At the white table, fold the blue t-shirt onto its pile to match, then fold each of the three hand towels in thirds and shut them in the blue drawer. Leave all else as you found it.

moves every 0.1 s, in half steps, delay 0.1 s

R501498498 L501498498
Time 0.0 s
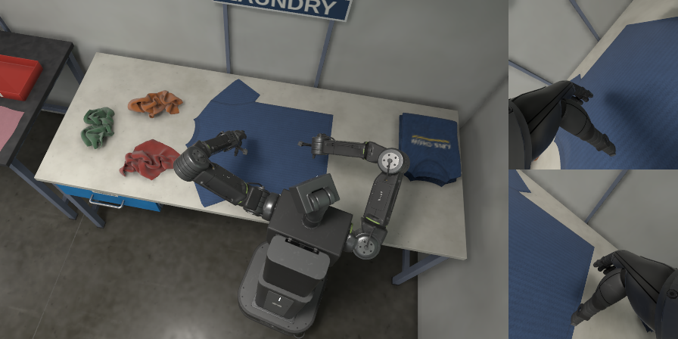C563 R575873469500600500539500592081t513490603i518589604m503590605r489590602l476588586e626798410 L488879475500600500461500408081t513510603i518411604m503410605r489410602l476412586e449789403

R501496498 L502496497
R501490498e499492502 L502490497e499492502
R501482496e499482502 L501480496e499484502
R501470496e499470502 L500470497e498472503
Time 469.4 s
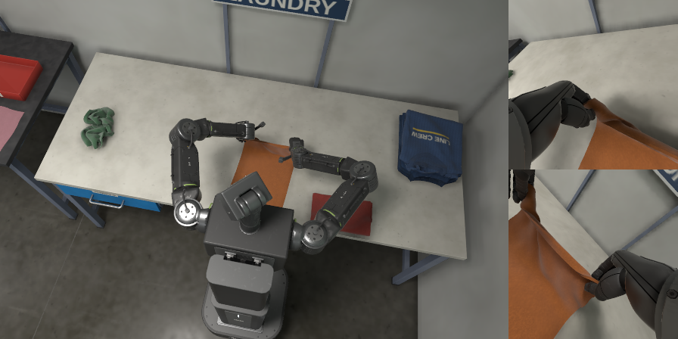C563 R548888475500598522498478597000t514536603i514549605m504547604r490542602l477544592e603814403 L498888489533595500559479422000t511451598i518454605m503456604r489459602l476458592e437805442

R486492452503500500500 L485492454e474496495
R486494452 L485492454e476490495
R486498452503500500500 L486496452e481492496
R486504452504500501500 L486502452
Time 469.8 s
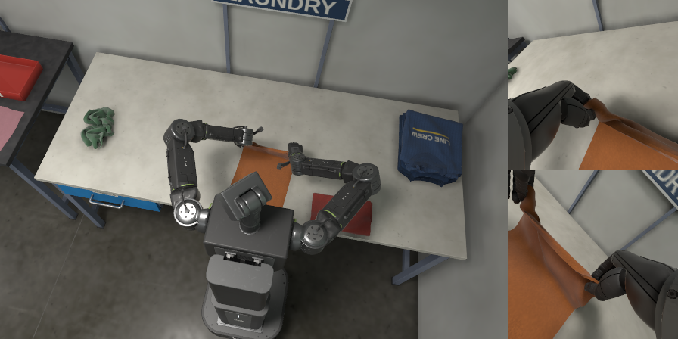C563 R546886468500597524498476597000t514536603i514549605m504547604r490542602l477544592e605815400 L496887482533595500559479422000t511451598i518454605m503456604r489459602l476458592e433805441

R486508452 L486508452
R486512452504500501500 L483512452
R486512452504500501500 L483512452
R486512452504500501500 L484512451
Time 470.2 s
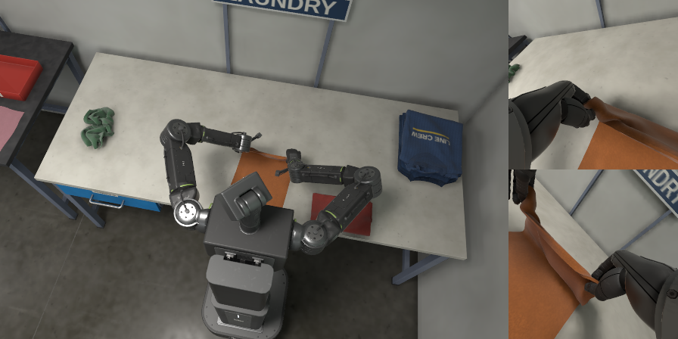C563 R543887460500596526498474596000t514536603i514549605m504547604r490542602l477544592e606817399 L494887475533595500559479422000t511451598i518454605m503456604r489459602l476458592e430804441

R486512452504500501500 L486512452
R486512452506500499500e500518497 L485512454e490504497
R486518452506500499500 L485518454e491506498
R485524454506500499500 L485522454e496510499
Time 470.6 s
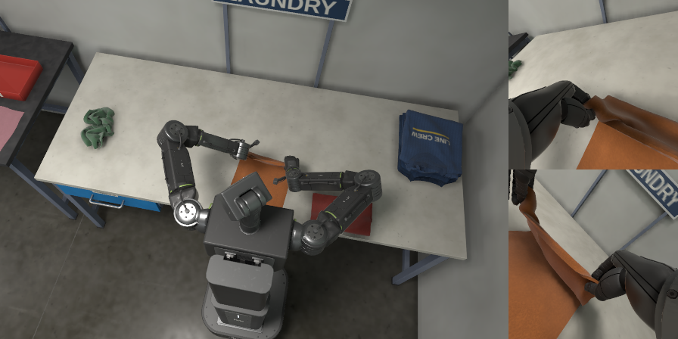C563 R541890452499596529498471596000t514536603i514549605m504547604r490542602l477544592e607822397 L491890467533595500559479422000t511451598i518454605m503456604r489459602l476458592e427805440

R487528453506500499500 L485528454e493516500
R486530452506500499500 L485530454e493520500
R486530452506500502500e498548486 L486530452e497522498
R486532452506500502500e502558477 L485530454e496522499
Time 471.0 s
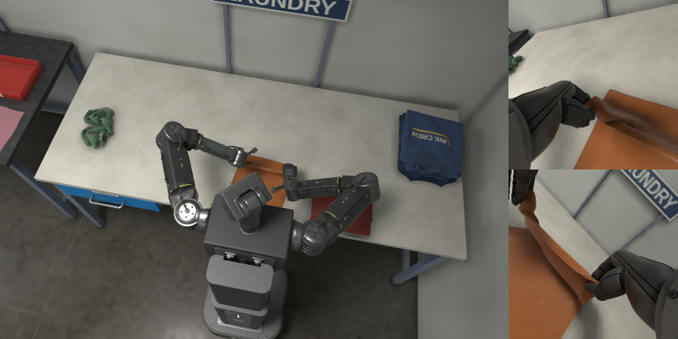C563 R539894446500595532498468595000t514536603i514549605m504547604r490542602l477544592e606825397 L490894461533595500559479422000t511451598i518454605m503456604r489459602l476458592e426807440

R488532456504500501500e503564470 L485532456e497524500
R488536459e505564466 L487536460e500526500
R490536463e501562466 L489538462e502528501
R491536466e502558464 L489536464
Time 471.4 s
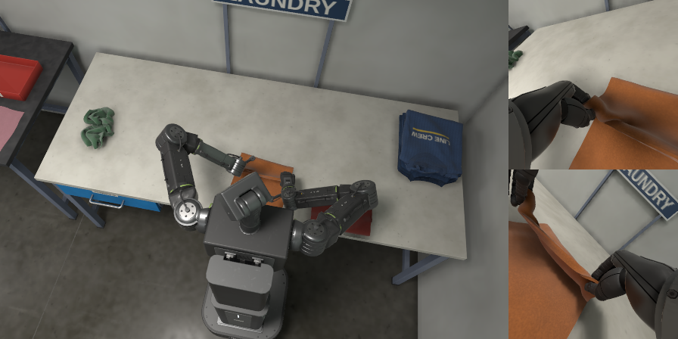C563 R537900438499594534498466594000t514536603i514549605m504547604r490542602l477544592e607837392 L487900453533595500559479422000t511451598i518454605m503456604r489459602l476458592e426812440

R494526475 L492526474
hold
L498504493
hold
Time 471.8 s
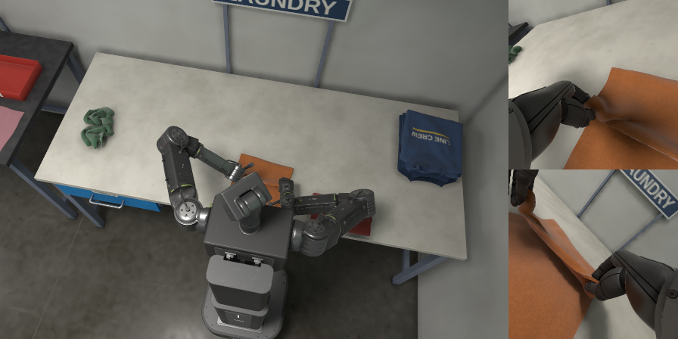C563 R536904435500594534498466594000t514536603i514549605m504547604r490542602l477544592e607842389 L486904449533595500559479422000t511451598i518454605m503456604r489459602l476458592e426815440

R500500497
hold
R501500496t502522489i503484494m500494498r500501500l500501500 L500498497t505492495i499513494m501505498r500499500l500499500
R500500493t500509495i503491496m500499499r500505500l499505500e503508490 L502498494t503504501i499505497m500499499r500494500l499495500
R500500490t498495500i502500499m500504500r500510500l500509500e502510487 L503498492t502518506i499495500m500493501r500489500l500491500
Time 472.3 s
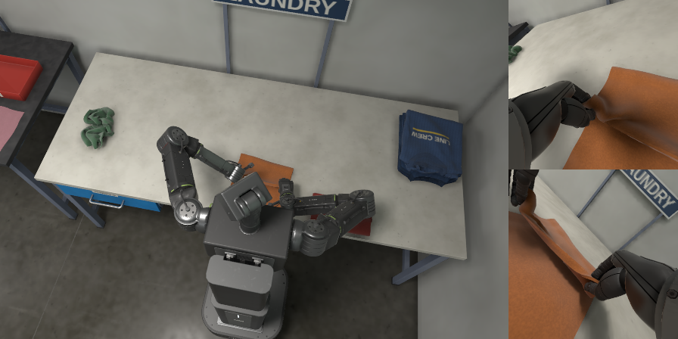C563 R536904434499594534498466594000t515535603i516549605m503548605r490544602l476545592e607843388 L486904449532595499559479422000t511452598i519455605m503456604r489458602l476456592e426815440

Rt497490501i502505500m500506500r500509500l501509500e503510490 Lt501523506i499492500m500491501r500491500l501489500
R499500492t497490502m500505501r500506500l500506500 L503496492t502525508i499493501m501494502r500494500l500494500
R499500492t499487502i501509501m500508501r500508500l500507500e503510490 L504494491t503535508i498487502m500489502r500492500l500493500
R499498492t500491500i500507500m500507500r500508500l500508500e502510487 L504492491t504542507i498483501m500488502r500491500l500492500
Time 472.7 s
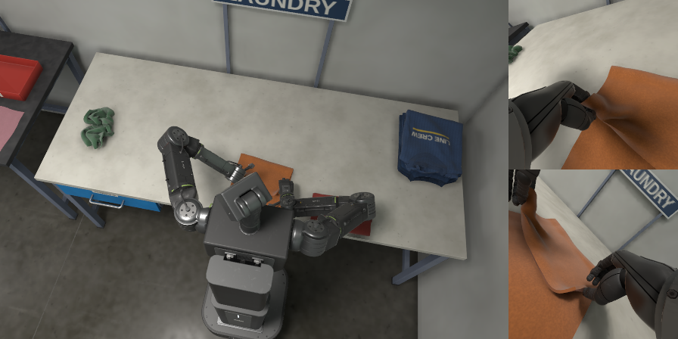C563 R536904433499594534498466594018t512524605i518555606m503555605r490554602l476555592e607844387 L487904448532595500559479422008t511468603i518446605m503449605r489447602l476446592e426815440

Rt500495500m500505500 Li498487499m501490500l501492500
R502498491t500499500m500501500r500502500l500503500 L498494493t499500500i499495500m501496501r500499500l501498500
R504494491t500497500i500503500m500503500r500503500l500503500 L490494493t498493500i499494500m501495500r500497500l500496500
R506492489t500496500i500504500m500504500r500504500l500504500e509502484 L483492490t498494500i499494500m501494500r500495500l500495500
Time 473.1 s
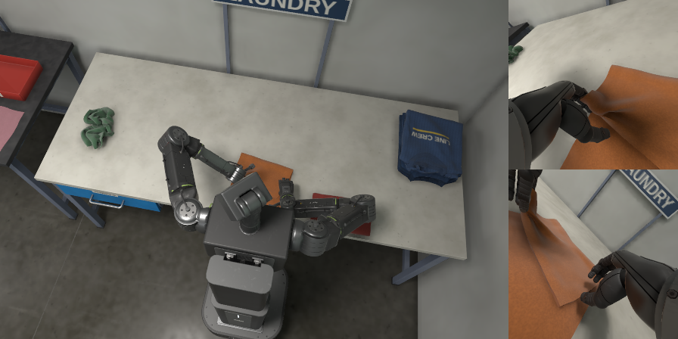C563 R536904432499594534498466594028t512519605i518559605m503559605r490560602l477561592e608845385 L487903447532595500559479422038t513488605i517436605m503439606r489441602l477439592e427815440

R507490488i500504500m500504500l500504500 L477490488m501494499
R505488486t500497500i500503500m500503500r500503500l500503500 L477488488t500501500i499496500m502495500r500496500l500496500
R505486486t500498500i500502500m500502500l500502500 L478486489i499499500l500498500
R507486488t500497500i500503500m500503500r500503500l500503500 L479486492t500503500i499499500m502497500r500498500l500498500
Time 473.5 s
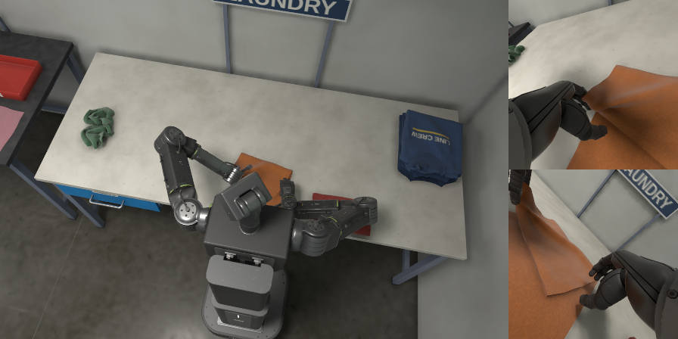C563 R537902431499594534498466594036t512515605i518564605m503564605r489564602l477566592e609845383 L484901446533595500559479422042t512485605i517429605m503432605r489435602l477433592e424814439

R506486489i500502500 L479484492i499501500
R506484489t500497500i500503500m500503500r500503500l500503500 L480484493t500503500i499501500m501497500r501497500l500497500
R504484491 L480484493l500498500
R504482491t500497500i500502500m500502500r500502500l500502500e508498486 L483482492t500502500m501497500l500498500
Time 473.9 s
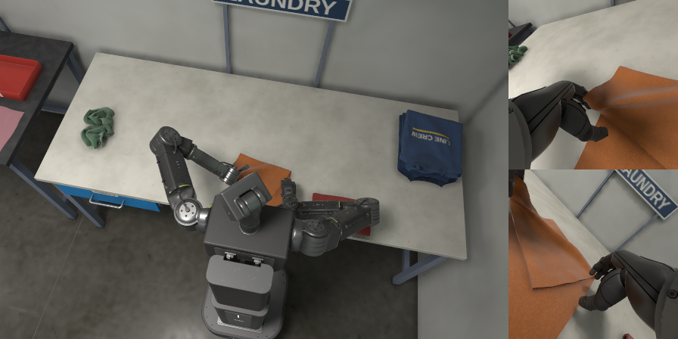C563 R538900429499594534498466594042t512512605i518567605m503567605r489567602l476569592e610844381 L481899445533595500559479422046t512488605i518428605m504431605r490433602l477431592e420812438

R503480492 L486478495i499502500r500499500
R503478492i500502500m500502500r500502500l500502500 L491472496t500502500m501496500r500498500l500498500
R502474494t501499500 L495470496e491476496
R504474495t501498500i500502500m500502500r500502500 L497470498t500502500i499502500m501496500r500498500l500498500e488476496
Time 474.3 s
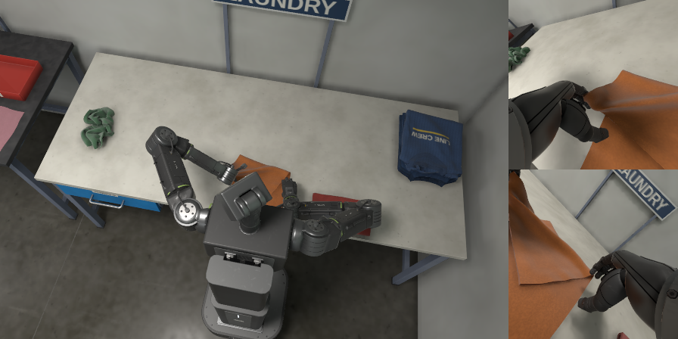C563 R539897428499594534498466594047t512510605i518569605m503569605r489569602l476572592e612844379 L479895444533595500559479422048t512490605i518428605m504430605r490431602l477429592e417810437

R502474497 L497470498e491478496
R502478497 L497474498e488480496
Li499503500e494486498
hold
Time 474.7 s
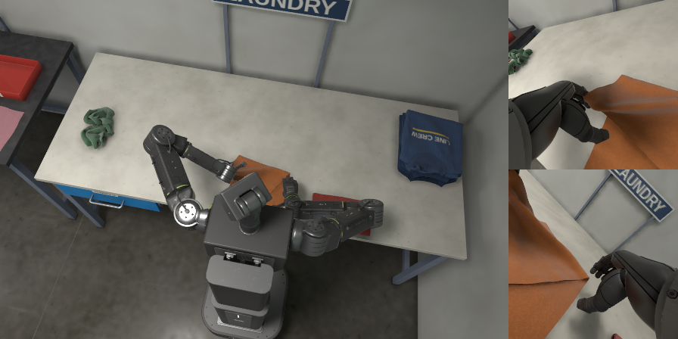C563 R539893428499594534498466594050t513508605i518570605m503571605r489571602l476572592e613842379 L478891444533595500559479422050t512491605i518428605m504429605r490429602l477427592e415807436

Li499504500
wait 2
Li499504500
hold
L501498498
Lm500498500
hold
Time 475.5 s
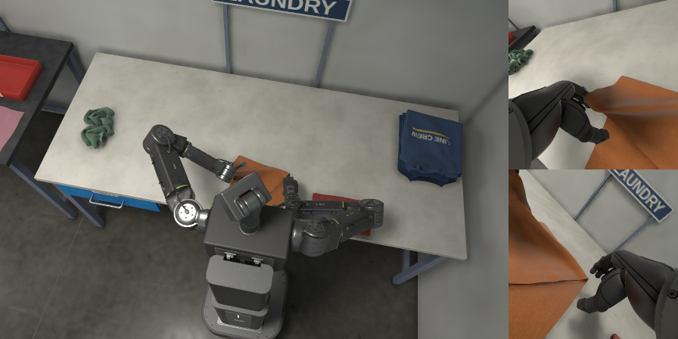C563 R539893428499594534498466594050t513508605i518570605m503571605r489571602l476572592e613842379 L478891444533595499559479422050t512492605i518430605m504429605r490429602l477427592e415806436

hold
hold
L499494504t500497500i500503500m500504500r500503500l500503500
L500490510t500496500m500501500r500506500l500506500
L501486516t500499500m500502500r500502500l500501500
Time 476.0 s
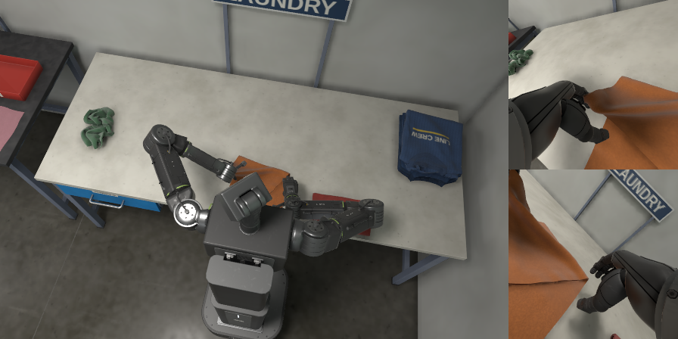C563 R539893428499594534498466594050t513508605i518570605m503571605r489571602l476572592e613842379 L479890444532595499559479422047t512490605i518432605m503430605r490431602l477429592e415806436

L501486518t500496500i500505500m500505500r500505500l500503500
L501486518t500496500r500504500l500503500
L500486520i500505500m500505500r500505500l500506500
L498484519t500496500i500505500m500505500r500505500l500503500
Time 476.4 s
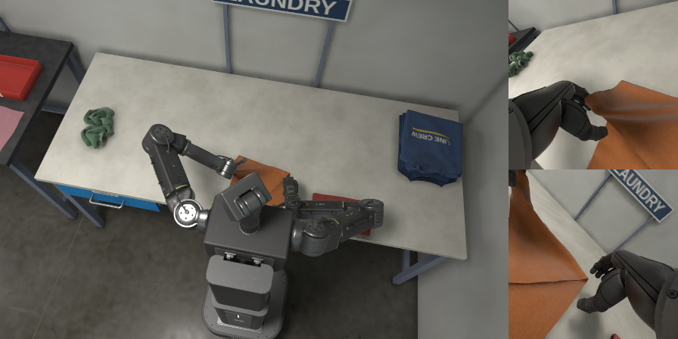C563 R539893428499594534498466594050t513508605i518570605m503571605r489571602l476572592e613842379 L479888447532595499559479422038t512486605i518437605m503434605r490437602l477434592e415804435

L498484519t500495500i500505500m500505500r500505500l500503500
L500484517i500505500m500505500r500505500l500503500
R500498497 L501484518t500495500i500505500m500505500r500505500l500506500
L501486518t500495500i500505500m500505500r500505500l500503500e498486499
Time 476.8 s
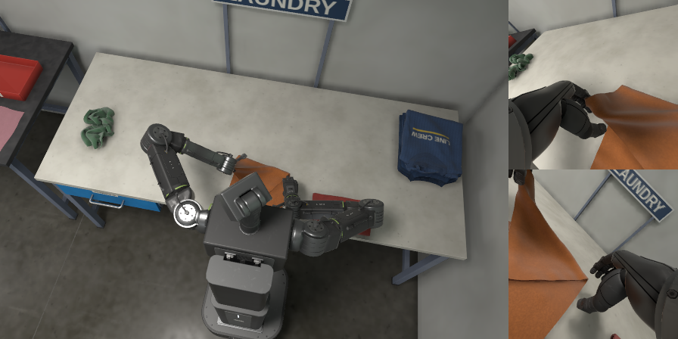C563 R539893428499594534498466594050t513508605i518570605m503571605r489571602l476572592e613842379 L479886451533595500559479422027t513481605i518443605m503441605r490443602l477438592e414803434

L501486518t500494500i500505500m501505500r500506500l500505500e498486499
L501486518t500494500i500505500m501505500l500505500e498486499
L500484517t500494500i500505500m500506500r500506500l500506500e497488498
L500484517t500494500i500505500m500506500r500506500l500506499e497488498
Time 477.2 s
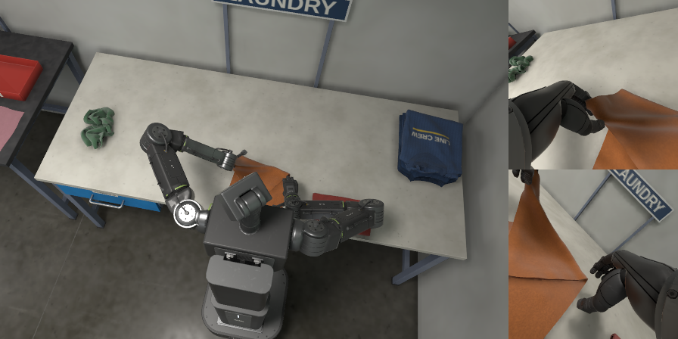C563 R539893428499594534498466594050t513508605i518570605m503571605r489571602l476572592e613842379 L479884454533595499559479422014t513475605i518449605m504447606r490449602l477445592e413801434

L501484516t500494500i500506500m500506500r500506500l500507499e501490498
L505484514t500494500i500506500m500506500r500506500l500506500
L506484512t500493499i500506499m500506499r500506500l500505500
Lt500492499i500507498m500507499r500506499l501505500
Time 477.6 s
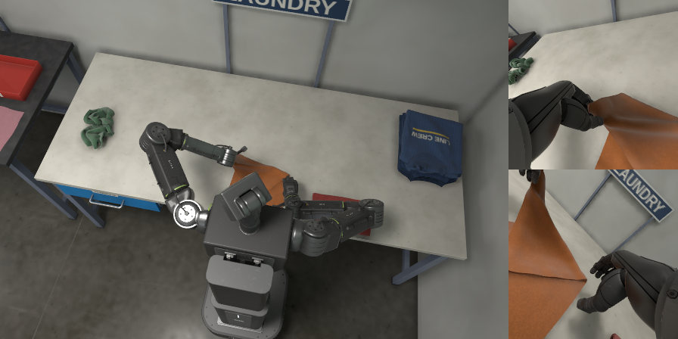C563 R539893428499594534498466594050t513508605i518570605m503571605r489571602l476572592e613842379 L479881457532595499559479422003t513470606i518455606m503453606r490457603l476452592e413799434

Lt500491499i499507498m500506499l501505500
L500496500t500496499i499502499m500506500l500505500
Lt500490497i498506498m500502499r500501500l500504500
Lt501481494i499510496m501503498
